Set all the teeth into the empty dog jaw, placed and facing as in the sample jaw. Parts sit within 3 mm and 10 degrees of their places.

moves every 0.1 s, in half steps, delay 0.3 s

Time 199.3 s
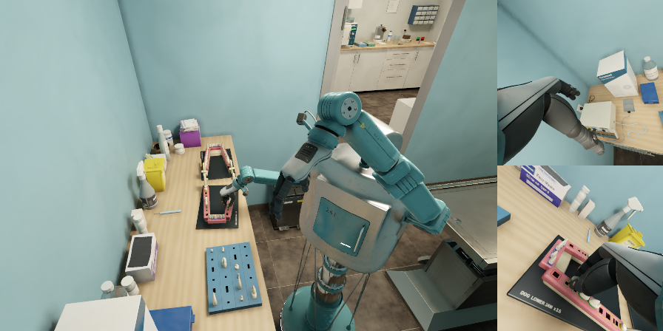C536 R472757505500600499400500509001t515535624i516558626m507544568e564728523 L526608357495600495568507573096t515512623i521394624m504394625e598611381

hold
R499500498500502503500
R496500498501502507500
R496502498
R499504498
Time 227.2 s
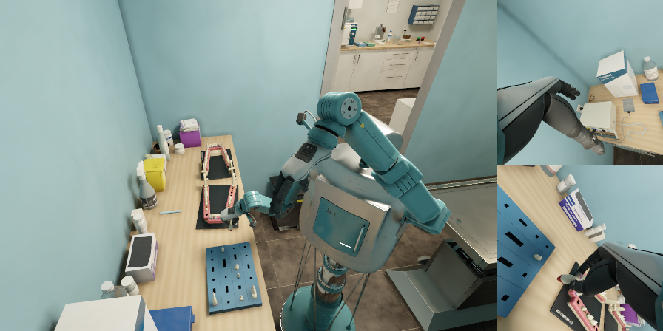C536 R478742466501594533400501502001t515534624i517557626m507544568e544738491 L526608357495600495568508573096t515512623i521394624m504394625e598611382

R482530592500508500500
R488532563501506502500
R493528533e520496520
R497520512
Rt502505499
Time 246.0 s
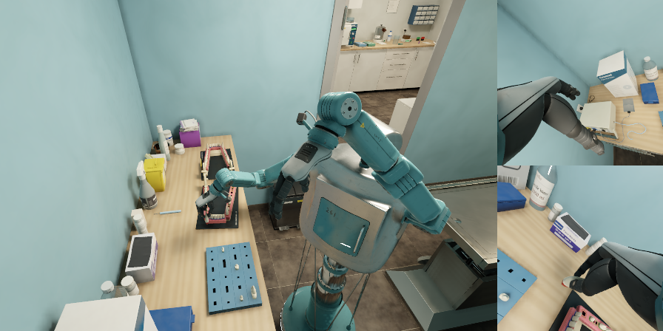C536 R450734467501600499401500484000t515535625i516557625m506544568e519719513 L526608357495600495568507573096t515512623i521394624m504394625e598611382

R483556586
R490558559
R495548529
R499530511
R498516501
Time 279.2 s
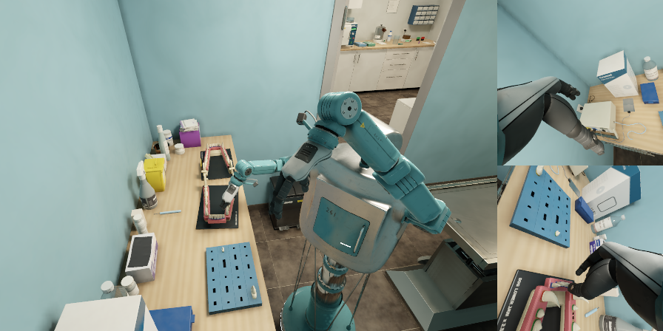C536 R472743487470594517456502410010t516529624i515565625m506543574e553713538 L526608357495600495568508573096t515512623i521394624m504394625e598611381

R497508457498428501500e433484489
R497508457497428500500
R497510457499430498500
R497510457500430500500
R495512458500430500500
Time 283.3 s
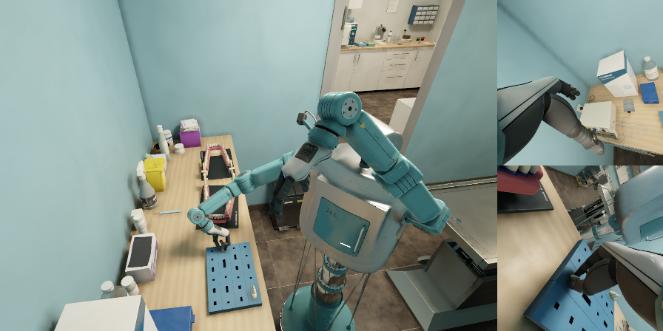C536 R469771445506594467599500517000t515535625i516558626m506543573e497706491 L526608357495600495568508573096t515512623i521394624m504394625e598611382

Rm500500497
R500500500
R500496500m500500497
R500482500t501507498i501492498m500500497
R500462500500502500500t501505499i501494499m500501498
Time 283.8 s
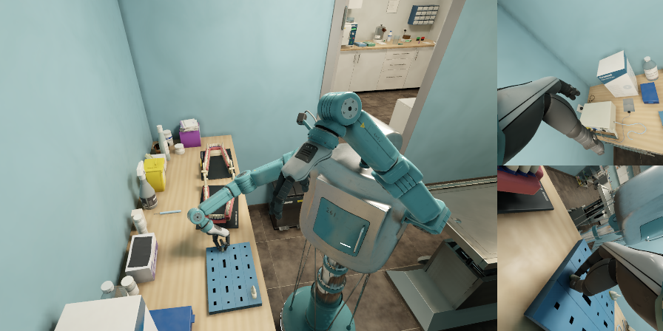C536 R469771445506594467599500517000t515535624i516558626m506543569e497706491 L526608357495600495568508573096t515512623i521394624m504394625e598611382

R504448515500516500500
R511442537500538500500m500500501
R517444555500556500500t501506498
R518450562500564500500e531428632
R514460555497562500500t501508498i501493498e524394616
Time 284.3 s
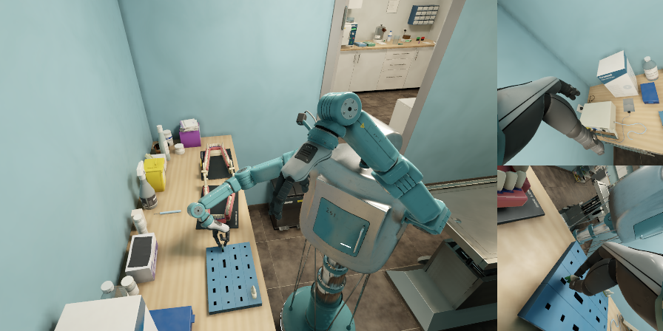C536 R470762449501594466600501504001t515535625i516557626m506544566e499702502 L526608356495600495568507573096t515512623i521394624m504394625e598611382

R510468543497554500500i501492497m500500499e507366581
R508476534498546497500t500509498e490336536
R504480532499542498500m500501498
R498484534500544500500
R495486536501544502500
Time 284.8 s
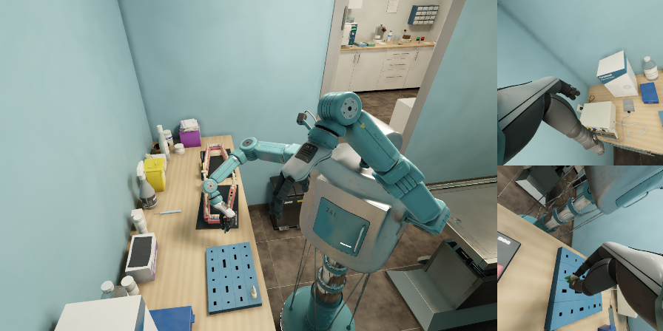C536 R473752462485594470589500454001t516535625i516557626m506544567e502672527 L526608357495600495568507573096t515512623i521394624m504394625e598611382

R497484538501544502500
R497484538500544500500
R497484535499546498500
R497486535499548498500t500507498i501493498m500500499
R493484540500556500500t500508498
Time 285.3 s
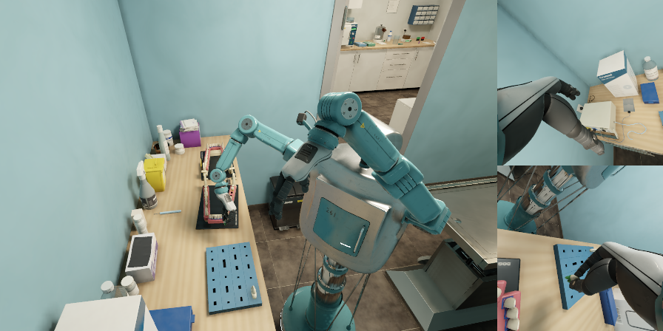C536 R472747471473594479564501423001t515535625i516557626m506545565e505649528 L526608357495600495568507573096t515512623i521394624m504394625e598611382

R489482544500564500500i501492497
R484484548500568500500t501509497
R480486546500570500500t501508497
R476488544500570500500
R472488542501570502500t501507498i501493498
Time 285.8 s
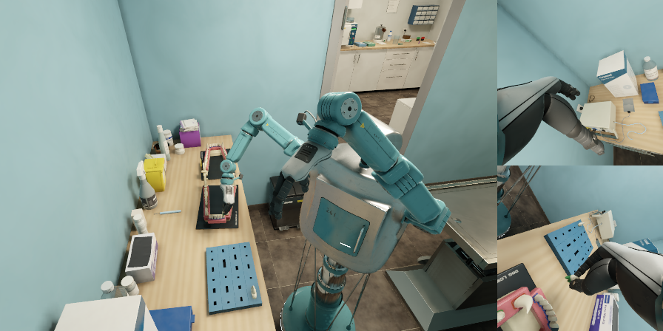C536 R469743483466594495515500401001t515535625i516557626m506545565e518646539 L526608357495600495568507573096t515512623i521394624m504394625e598611382

R466492541501570502500t501506499i501495499m500499501
R462494539500570500500m500499502e476460466
R461498535500564500500e459458451 Le500500497
R462500529500558500500t500506498m500500502e452462441
R462504527501554502500e446466430
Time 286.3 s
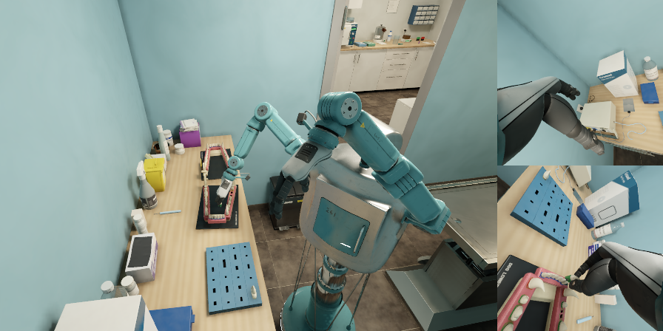C536 R462740495471594517452501412001t516535625i516558626m507544565e520638538 L526608357495600495568508573096t515512623i521394624m504394625e597611382

R466508524501550502500e438470414 Le500500497
R467510523500546500500e435476399
R466514521500544500500e433484380
R466522518500542500500e432500363
R468530517500540500500e435524353
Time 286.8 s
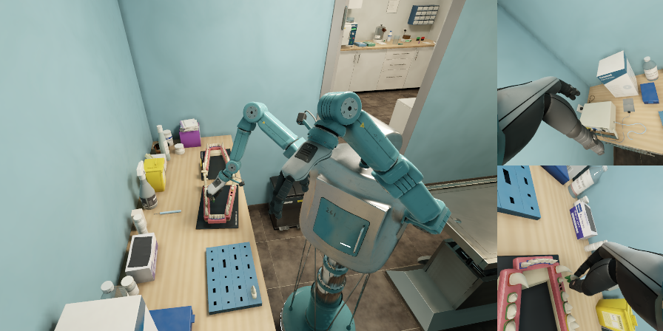C536 R452741503482594529417501445001t516535625i516558626m507544567e506630518 L526608357495600495568508573096t515512623i521394624m504394625e598611381

R469534519500540500500e444546349
R472544516500536500500e455568360
R479556512500530500500e466586384
R486552508500518500500t501507498i501494498e479576427 Le500500503
R495536506500508500500i501493498e490548470
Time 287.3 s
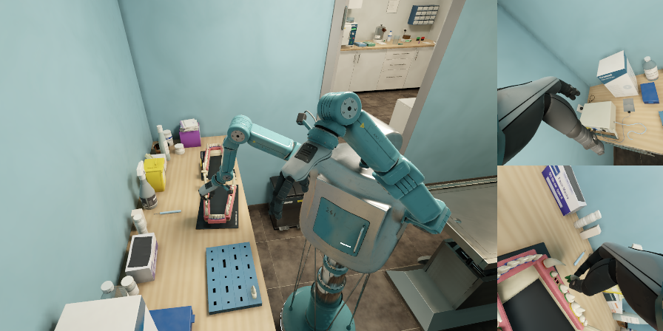C536 R444749508493594533403500478001t516535625i516558626m507544567e490638481 L526608356495600495568507573096t515512623i521394624m504394625e598611381

R501518504t500506498i500494498e496518495
R501506502e499506498
Re500500500
hold
hold
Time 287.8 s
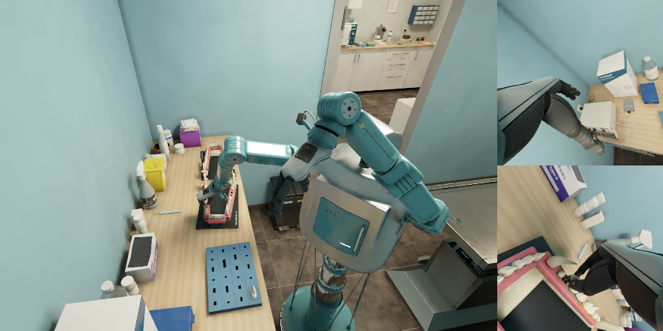C536 R442757509496594534401501486001t516535625i516558626m507544567e487648471 L526608357495600495568508573096t515512623i521394624m504394625e598611382

hold
hold
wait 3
R501502502499500498500
R501502502499502493500
R500502503500502490500
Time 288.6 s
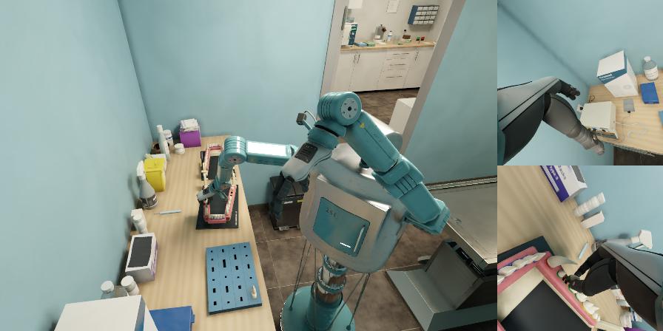C536 R442757509496594534401501486001t516535624i516558626m507544567e487649471 L526608357495600495568507573096t515512623i521394624m504394625e598611382

R498502501498502494500e500492520
R500506500e499498518
R500510500
R500514500
R500514500
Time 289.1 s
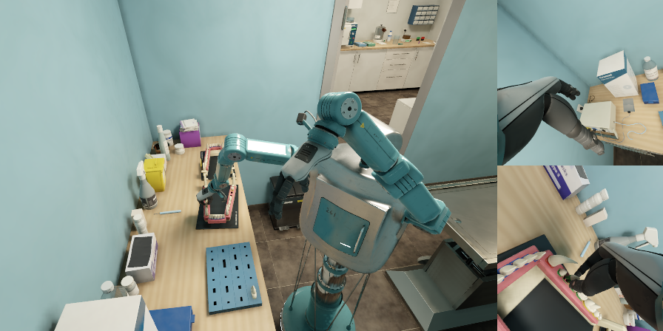C536 R442758509501595533401505487001t516535624i516558626m507544567e487647475 L526608357495600495568507573096t515512623i521394624m504394625e598611382

R501498502
hold
hold
hold
hold
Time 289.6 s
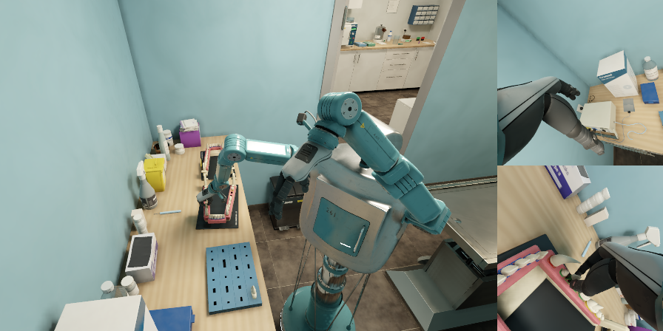C536 R442759509501595533401505487001t515535624i516558626m507544567e487648475 L526608357495600495568508573096t515512623i521394624m504394625e598611382

hold
R499498498500498500500
R499498498500496500500
hold
hold
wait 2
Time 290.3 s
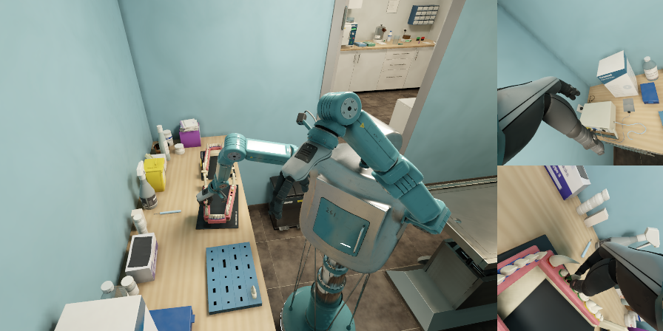C536 R442759509500594533401505486001t515535624i516558626m507544567e487648476 L526608357495600495568508573096t515512623i521394624m504394625e598611382

hold
R499498498
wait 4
R500502500 L500502500e499504498
R500504500 L500504500e496508498
R500506500 L500506500e496510498
R500506500 L500508500e496510498
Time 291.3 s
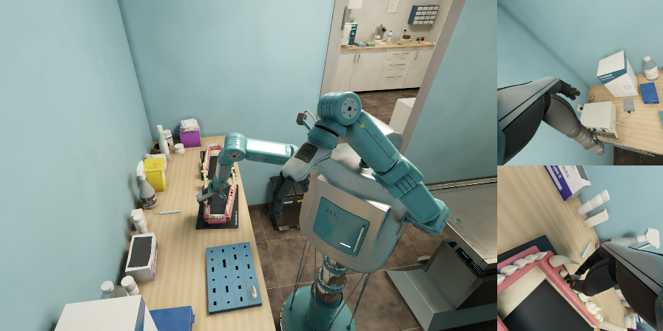C536 R442759509500594533401505485001t515535624i516558626m507544567e487648476 L526608357495600495568508573096t515512623i521394624m504394625e597612381

R500508500t502505499i501494498m500500501 L500508500e495512496
R500508500e499506506 L500510500e495514496
R501510502e499508508 L500510500e496514498
R501510502e499508506 L498510501e496512498
R500508500e498508501 L498508501e496510498
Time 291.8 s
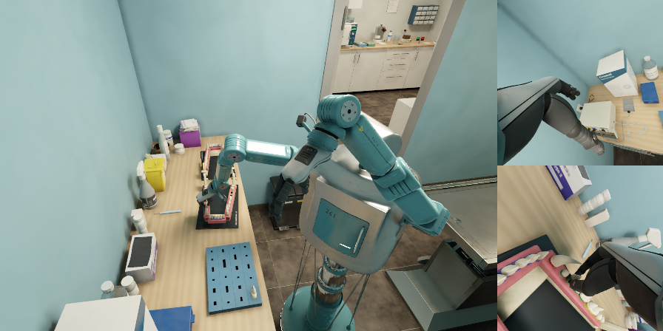C536 R442760509500594533401505485001t515535624i516558626m507544568e487649476 L526610356495600495568508573096t515512623i521394624m504394625e597614381

R500508500e500508500 L500506500e496510498
R500508500e500508500 L502506499e496510498
Re500504500 Le497508500
R502502499
R500500500
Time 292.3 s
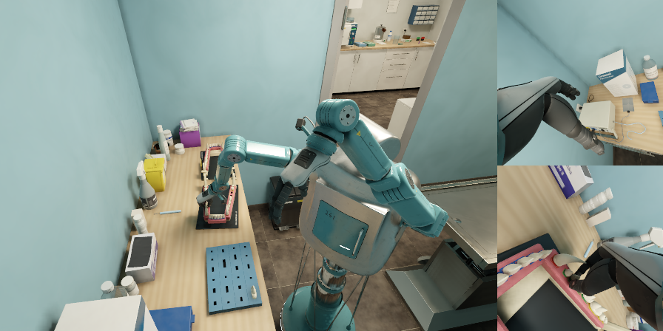C536 R442763509500594533401505485001t516535625i516558626m507544568e487651477 L525612357495600495568508573096t515512623i521394624m504394625e595618380

hold
hold
hold
hold
hold
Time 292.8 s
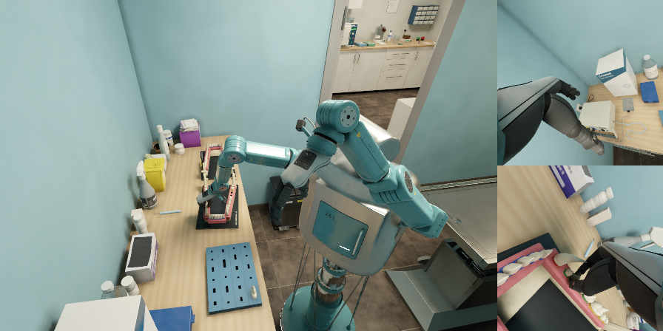C536 R442763509500594533401505485001t516535625i516558626m507544568e487651477 L526612356495600495568507573096t515512623i521394624m504394625e595618380

Rt500503499i500497499
R500498500t499500500i500500501
Rt500499500i500501500
R500496500t500498500i500501500
R500490500t501497500i500502499
R500476500t501497500i500503500
R500452500t500495500i499506500m500500502
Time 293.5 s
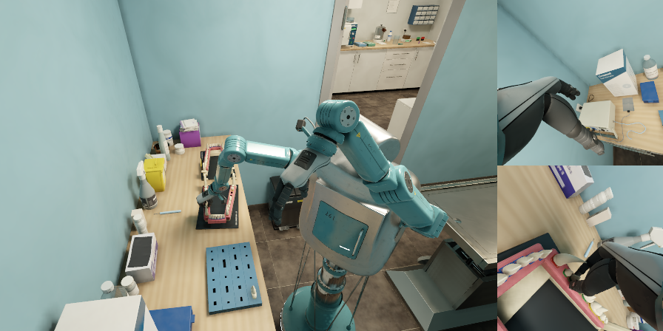C536 R442762509500594533401505485003t515533625i516559626m507544568e487651477 L526612356495600495568508573096t515512623i521394624m504394625e595618380

R500426500t499500500i499502500m500499503 L500498500
R500398500t499495500i499506500m500499504
R502384493500496500500i500506500m500499503
R513396465497476500500m500500502
R523420434496454498500m500500502e562416554
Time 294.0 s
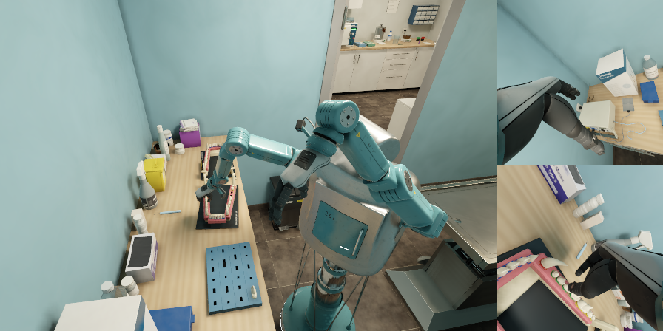C536 R442747509500595533401505485009t515530625i515563626m507543571e492637478 L525612356495600495568507573096t515512623i521394624m504394625e595617381

R529450417496440498500
R534474410493434498500
R536490406492432496500
R536500406492430493500
R539506409492430493500
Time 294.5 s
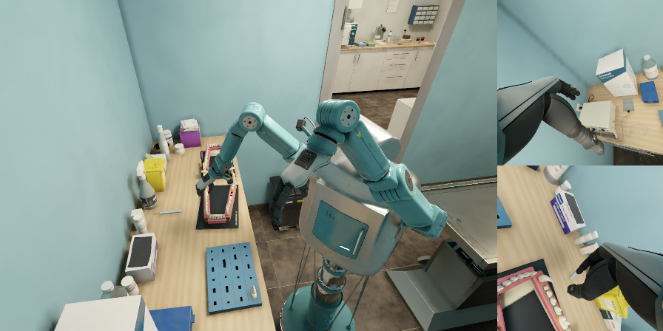C536 R447728492488596527415505447016t515526625i515569626m507543574e506618490 L526612356495600495568507573096t515512623i521394624m504394625e595617381

R538510412494432495500e513584651
R537512411495434494500e504628646
R539512407497432492500e489640604
R543514406497430492500
R546516409497432492500
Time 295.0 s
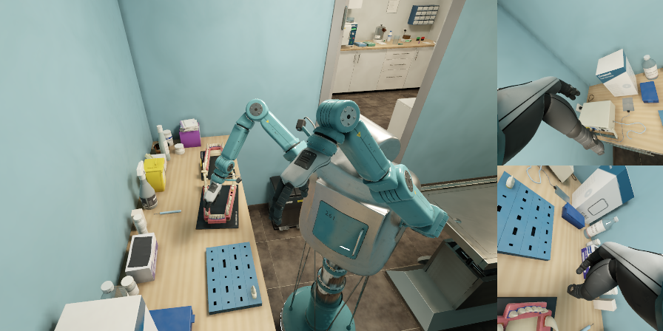C536 R456729471481597513457504410016t515526625i515569626m507543574e510625516 L526612356495600495568507573096t515512623i521394624m504394625e595618381

R547520411498432491500 L500502497
R548520415498432491500
R548522418499432493500
R548526418501432492500
R550528418504434492500
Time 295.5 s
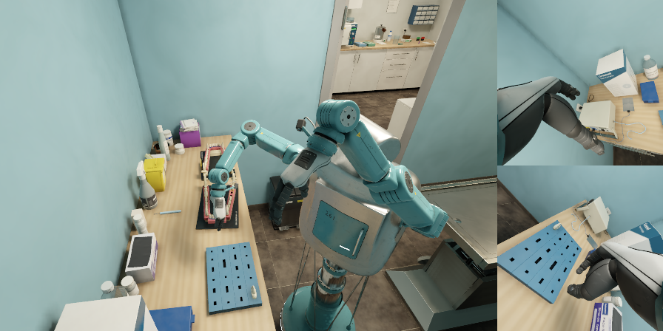C536 R469733443484599498525502403016t515526625i515569626m507543574e501667527 L526612356495600495568508573096t515512623i521394624m504394625e595618380

R554528416505434494500
R558530415505432494500
R559530416505432494500
R559532419506432495500
R559536419506432495500
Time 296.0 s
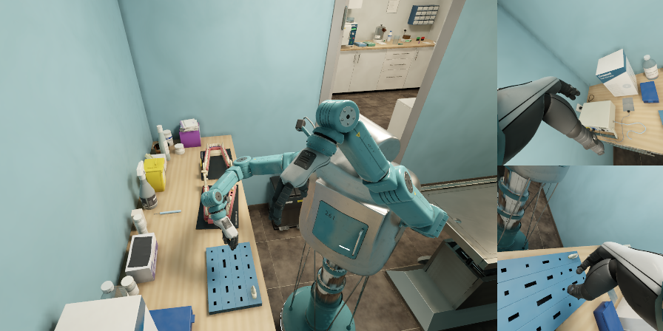C536 R483741421493600494577501436016t515526625i515569626m507543574e494700501 L526612356495600495568508573096t515512623i521394624m504394625e595618380

R562540420506432498500
R563542421506434498500
R554542433506444498500
R544540449504456499500
R528534468501472502500
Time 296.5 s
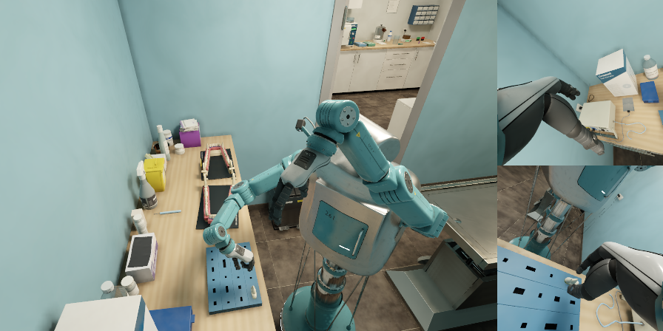C536 R499750400500600497600500494016t515526625i515569626m507543574e496707465 L526612356495600495568508573096t515512623i521394624m504394625e595618380

R515524483501486502500
R504514495
hold
hold
hold
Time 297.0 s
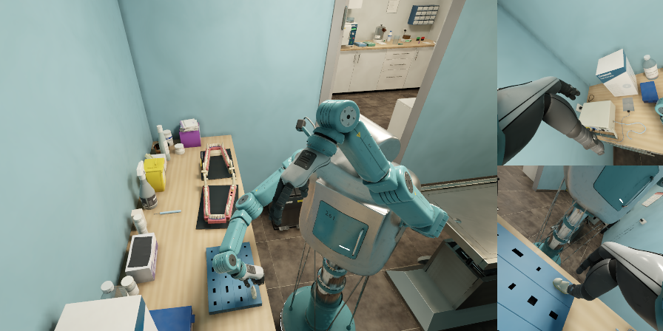C536 R506758392500600500598500517016t515526625i515569626m507543574e501707451 L526612357495600495568508573096t515512623i521394624m504394625e595618380

hold
Re509514498
Re521526494
Re525528490
Re525526490
Re526524488
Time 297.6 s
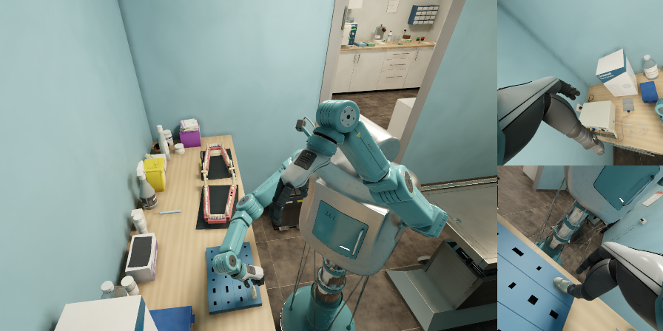C536 R506758392500600500599500517016t515526625i515569626m507543574e503710450 L526612357495600495568507573096t515512623i521394624m504394625e595618380

hold
hold
hold
R502518499
R502538499e498500501
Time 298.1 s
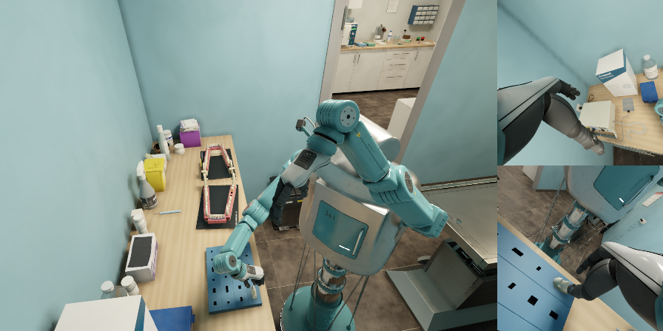C536 R506758392500600500599500517016t515526625i515569626m507543574e508715448 L526612356495600495568508573096t515512623i521394624m504394625e595618380

R500550500500498500500e496496501
R497548500e497494502
R499538498
R500526500
R500516500
